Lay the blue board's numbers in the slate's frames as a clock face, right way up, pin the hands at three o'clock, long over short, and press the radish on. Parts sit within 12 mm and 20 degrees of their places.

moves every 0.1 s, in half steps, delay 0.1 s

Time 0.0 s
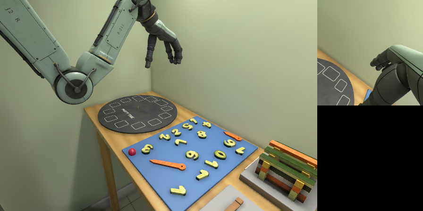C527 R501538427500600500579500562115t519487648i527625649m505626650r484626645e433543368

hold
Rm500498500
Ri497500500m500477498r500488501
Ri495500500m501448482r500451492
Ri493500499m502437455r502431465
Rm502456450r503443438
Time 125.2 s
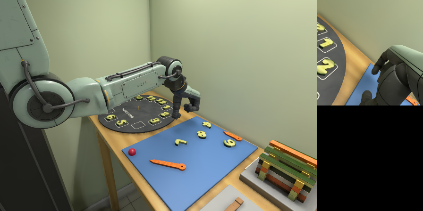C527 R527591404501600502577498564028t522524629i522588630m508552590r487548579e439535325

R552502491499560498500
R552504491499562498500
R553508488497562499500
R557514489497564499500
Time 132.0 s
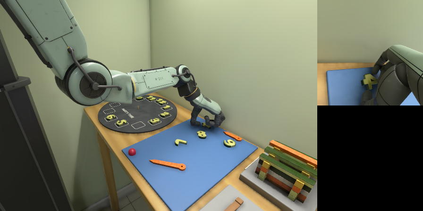C527 R549603399502600499599498489027t522524629i522589630m508552589r487549579e455531341

R499504498
hold
hold
R499506498t500503500i500497500
Rt500505500i500495500
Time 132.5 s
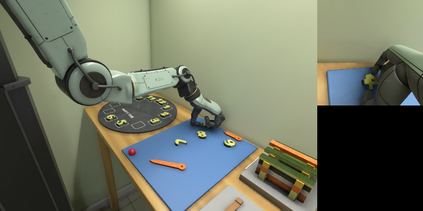C527 R549603399502600500599498489027t522524628i522589630m508552589r487549579e455531341

hold
Rt500504501i500496501
R499504498i500496501
Rt500503500i500496500
Rt500503500i500495500
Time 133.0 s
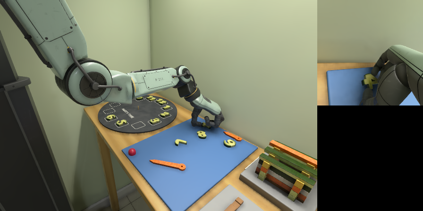C527 R549603399503600500599497489020t522529629i523583630m508552589r487549579e455531341

Rt500499500i500499500
Rt500501499i500498499m500500499r500500499
Rm500500496r500500496
Rt500502500i500497500
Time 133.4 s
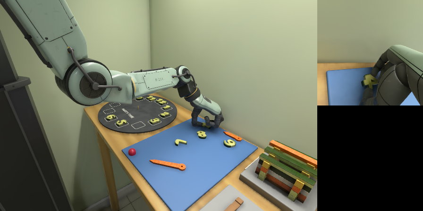C527 R549603399503600500599497489018t522529628i523580630m508552589r487549579e455531341

Rm500500496r500500496
Ri500497500m500500496r500500497
Rt500502499i500497499m500500496r500501497
R499498498
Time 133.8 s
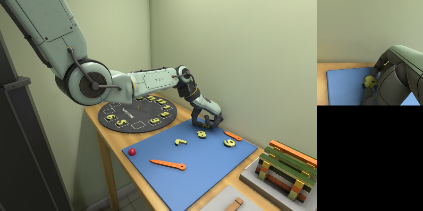C527 R549603399503600500599497489015t522531628i523579630m508552584r487549574e455531341

R499492498t500502500m500501498r500501498
R500482500
R500474500
R500468500
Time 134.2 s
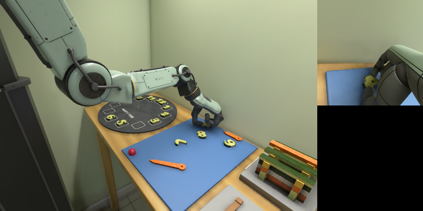C527 R549601399502600499599497489015t522532629i523578630m508553581r487550571e455531340

R500466500
R500476500i500498500
Rm500499501r500500501
hold
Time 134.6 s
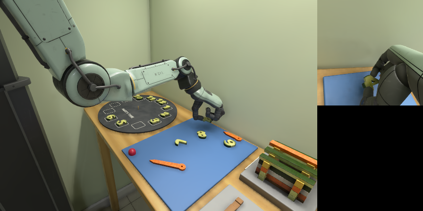C527 R549595399503600500599497489015t522532629i523579630m508553580r487550571e454531340

hold
R475490502500486500500
R446482504500470500500
R415482504500454500500
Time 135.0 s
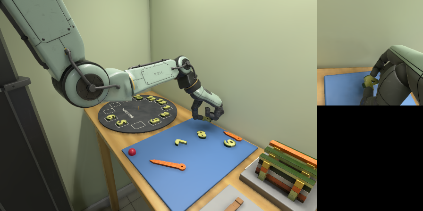C527 R547594399502600500600498494014t522532629i523579631m508552581r487550572e452532338

R390486506501440502500
R379492506501434502500
R379498506500432500500
R378502508501432502500
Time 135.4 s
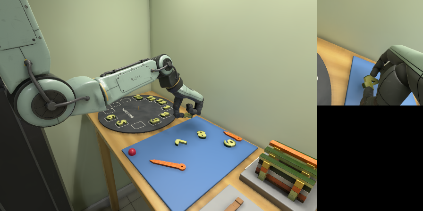C527 R525591401502600500594498535014t522532629i523579631m508552581r487550572e437535324

R378504508501432504500i500497499
R380506507501432502500m500501499r500500499
R382510507501434502500
R392524505501440504500
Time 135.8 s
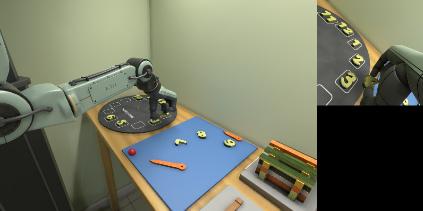C527 R502591402502600500569498572014t522532629i523578630m508552581r487550572e425535311

R409536506501448504500
R436536505501464504500
R465530502501480504500
R485526501
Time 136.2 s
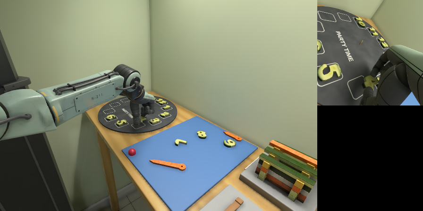C527 R479597403502600501531498595015t522532629i523578630m508553580r487550571e421534304

R496524499501498502500
R500516500
R500510500
hold
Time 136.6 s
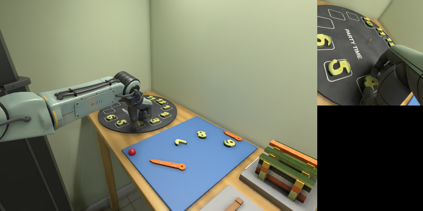C527 R477602403501600502528498596015t522532629i523578630m508553580r487550571e421534305

hold
hold
Ri500499499
R500502500t500499500i500499500
Ri500501500
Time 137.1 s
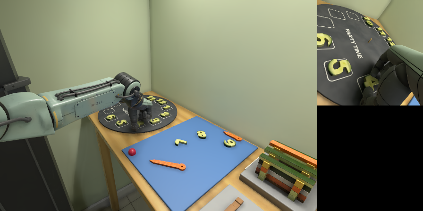C527 R477603403501600502528498596015t522532629i523578630m508553580r487550571e421534305

R500498500
R500496500t500499500i500502500
R500494500t500498500i500502500
R500488500t500494500i499505500
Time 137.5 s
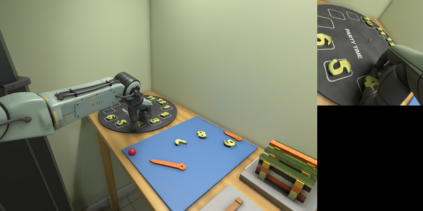C527 R477602403500600502528498596016t522531629i523580630m508553580r487550571e421534305

R500482500t500492500i499508500m500499504r500499504
R500478500t499492502i498509501m500499506r500499506
R502474499500502500500t499496502m500500507r500499506
R515472488500518500500m500500505r500499504
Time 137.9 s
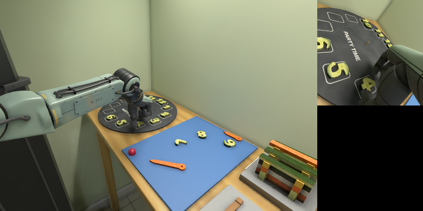C527 R477599403501600502528498596028t522523629i522588631m508552584r487549575e421534304

R528472478500536500500i500501501
R540476469500550500500
R549482464500558500500r500500501
R552488461499562498500
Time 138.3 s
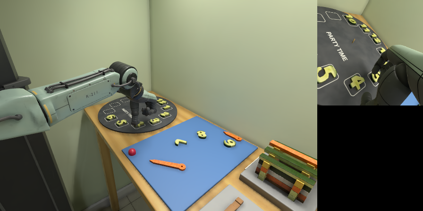C527 R481593400501600502545498589031t521521631i521591632m508552589r487548579e418533302

R552494461499564498500
R553496463499564498500
R555498462497566499500
R558500459497570499500
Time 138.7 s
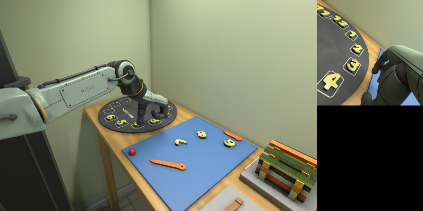C527 R494591390501600502584498554031t521521631i522591632m508552589r487548580e418533301

R560502454497576499500
R566504452497580497500
R564510453497578497500
R561516456497574499500
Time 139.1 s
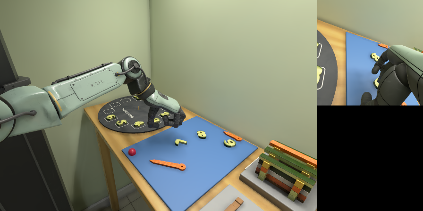C527 R507591380501600501600499500031t521521631i522591632m508552589r487548580e423535307

R549518464497560499500
R534516476497540499500
R518510485497522499500
R507504496
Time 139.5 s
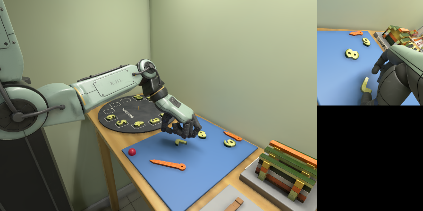C527 R517594373502600500591498459031t521521631i522591632m508552589r487548580e430536317

R500500500498502501500
hold
hold
R500520500
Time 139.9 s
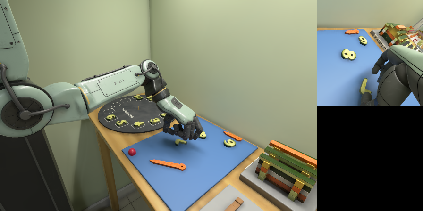C527 R518595372502600499588498453031t521521631i522591632m508552589r487548580e431536318

R500536500
R500536500
R500526500
R500514500
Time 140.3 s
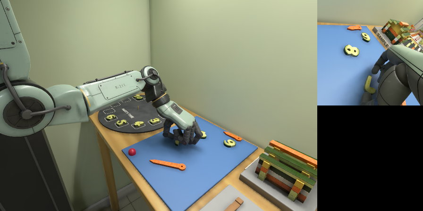C527 R518601372502600498588498453031t521521631i522591632m508552589r487548580e432536319

hold
hold
R499506498500502500500t501503498i500496498
R499508498t502505498i501495498
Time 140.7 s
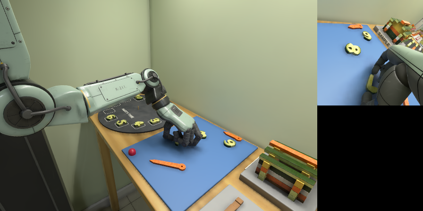C527 R518602372502600499588498453031t521522630i522591632m508552589r487548580e432536319

R500508500500500500500t501504499
Ri501495500
Rt500504500
Ri500496500
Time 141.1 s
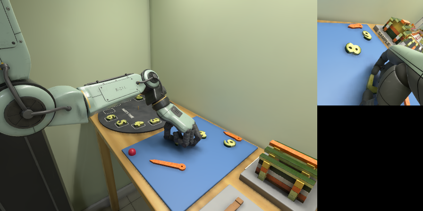C527 R518603372502600499588498453025t522525628i523586630m508552589r487548580e432536319

R499504498t501500500i499500500
Rt501501500i500498500m500500499r500500498
Rm500500496r500500496
Rt500502500i500497500
Rt500502500m500500496r500500496
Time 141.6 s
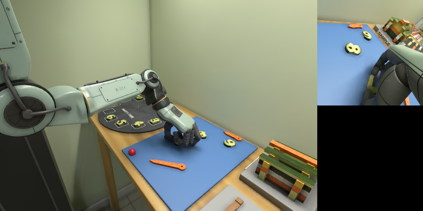C527 R518603372502600499588498453022t522527628i523584630m508552587r487548578e432536319

Rm500500496r500500497
hold
Rt500502499i500496499m500500497r500501498
R499498498
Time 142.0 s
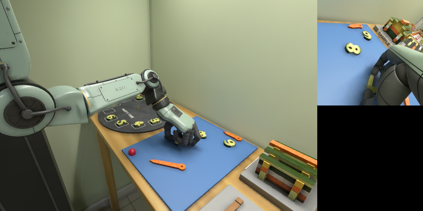C527 R518603372502600499588498453021t522528628i523584630m508552582r487548573e432536319

R499492498
R500482500
R498474501t500501500i501497499r500501500
R498468501m500500501
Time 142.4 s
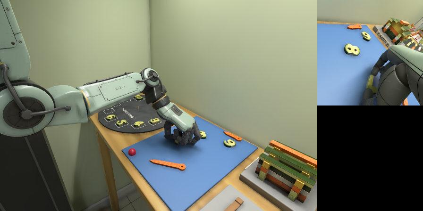C527 R518602372502600499588498453021t522528628i523583630m508552581r487549572e432536319

R500466500
R500478500r500500501
hold
hold
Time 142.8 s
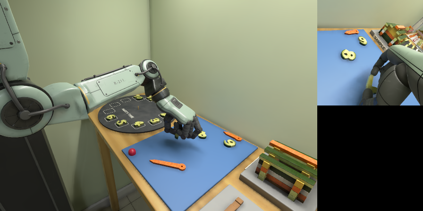C527 R518595372502600499588498453021t522528629i523583630m508552581r487550572e431536318

hold
R487492511500480500500
R472484522500458500500
R454484533500436500500
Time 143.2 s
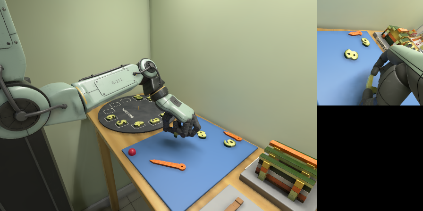C527 R516594374502600499593498463021t522528629i523583630m508552581r487550573e430536317

R444486540500422500500
R443490543502420499500
R447496542503426501500
R452500538503430501500t500502499r500500499
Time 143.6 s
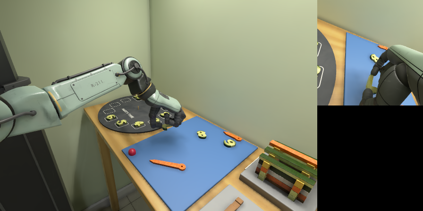C527 R506591381503600499599497511021t522528629i523583630m508552581r487550573e422534306

R455500535503434501500m500500499
R456500532503438501500
R458500531501440502500r500500499
R458500531501440502500
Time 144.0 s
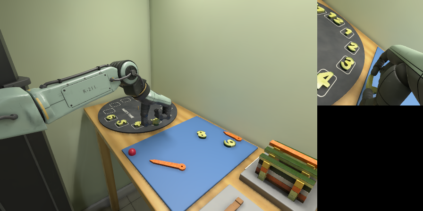C527 R494591390502600500578498563021t522528629i523583630m508552581r487550572e417533302

R460500533503440501500
R459500533503440503500
R457500534501438504500
R455500535501436502500
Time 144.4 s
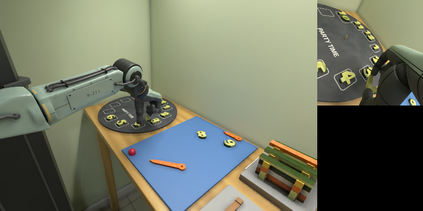C527 R486591396502600501547498588021t522528629i523583630m508552581r487550571e417533303

R452500538501430502500
R447502542501424504500
R444500547501418504500
R440500548499412503500
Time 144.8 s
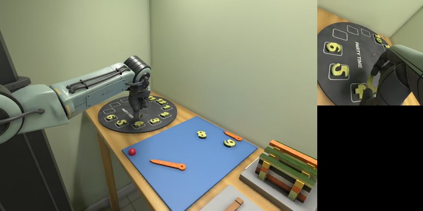C527 R474591406501600502489498599021t522528629i523583630m508552581r487550571e424535310

R437500549499408503500
R435500552499408504500
R435500552499408504500
R437500549499408504500
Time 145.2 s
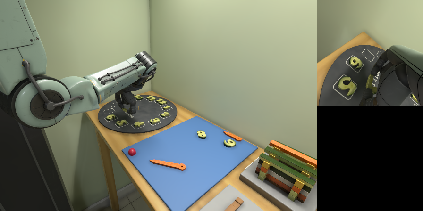C527 R460591417500600501428499569021t522528629i523583630m508552581r487550571e436535325

R437502549499408503500
R437504549501410502500
R438510547499414503500
R447518542499426503500
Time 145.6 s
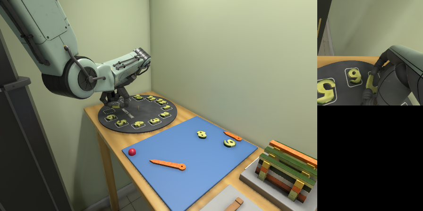C527 R446592427499600500400499507021t522528629i523583630m508552581r487550571e445531348

R455522535499436503500
R465524527499450503500
R475524519501464502500
R486524509502480499500
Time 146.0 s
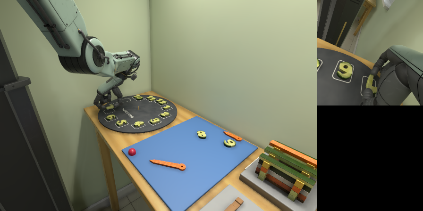C527 R437598435498600498407497463021t522528629i523583630m508552581r487550571e445522369

R494522502502492499500
R500518500t499501499
R500510500r500500501
R501504502m500500501
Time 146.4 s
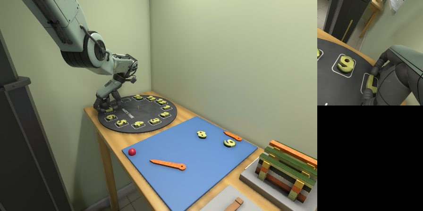C527 R436602435498600499410498457021t522528629i523583630m508552581r487550571e445519374

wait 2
Rm500500501
R499502498i500499500
Rt500499500i500500501m500500499
R500500500i500501500m500500499
Rt500499500
R500498500t500499500i500502500
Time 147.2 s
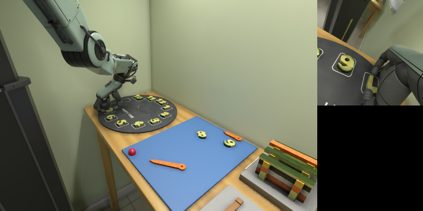C527 R436603436498600499410498457022t522527629i523584630m508552581r487550572e445519375

R500494500t500498500i500502500
R500488500t499494502i499506501m500500501r500500501
R500482500i499505502m500500504r500499504
R500476500t500497501m500500506r500499505
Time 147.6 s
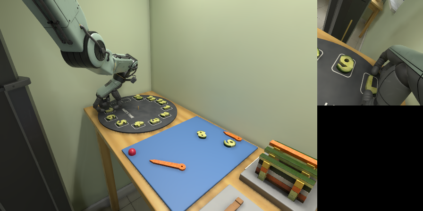C527 R436601436498600499410498457026t521524629i523588631m508552581r487550572e445519374

R503472497498502501500m500500506r500499505
R520470489498516501500i499500500m500500504
R541470477500532500500r500500502
R572476463500554500500m500500501r500500501
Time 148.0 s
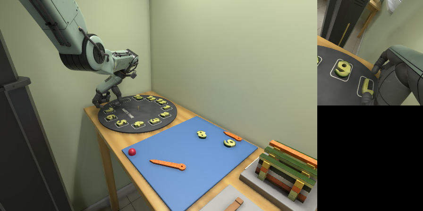C527 R437595435498600499408497462031t521521630i522591632m508552588r487549578e445521370

R595482450500572500500
R607490442500582500500
R609496441500584500500
R609500441499584498500
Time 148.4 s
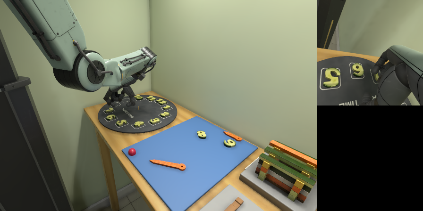C527 R456591425497600500401497511031t521521630i521591632m508552589r487549579e449529351

R611500441499586498500
R611502441499586498500
R611502443499586498500
R611502443499584498500
